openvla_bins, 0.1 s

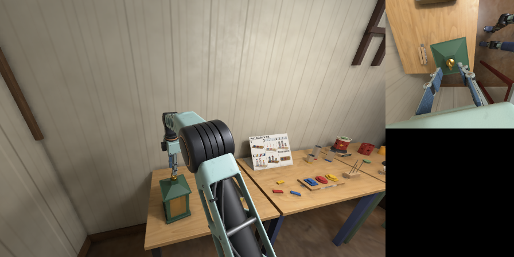R -107 213 698, -3 91 42, 42 39 -82, 48. Base. Camera 783, 0 -93 -37

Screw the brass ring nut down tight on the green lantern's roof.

128 119 124 148 125 136 162 128 128 128
